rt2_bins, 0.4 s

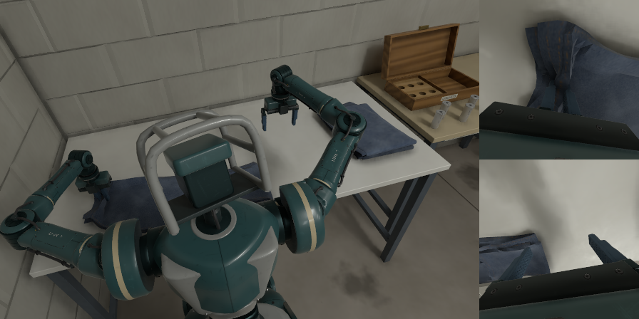R 521 -330 985, 1 1 -100, 0 -100 -1, 110. L 498 398 821, 0 -1 -100, -7 -100 1, 15. Base. Camera -371 0 1673, 73 -13 -67, -24 -97 -7

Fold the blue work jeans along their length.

0 128 128 128 128 128 128 0 128 121 153 116 129 130 235 128 128 128
